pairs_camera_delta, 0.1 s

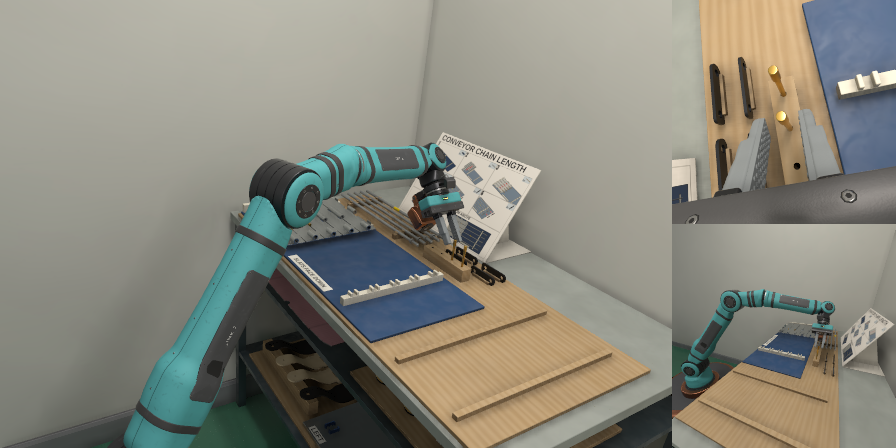R 309 40 1456, 27 94 -19, -86 15 -48, 26. Camera 705, 7 -91 -40

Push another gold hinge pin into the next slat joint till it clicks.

position x=-1 y=+1 z=+0 grip=-26
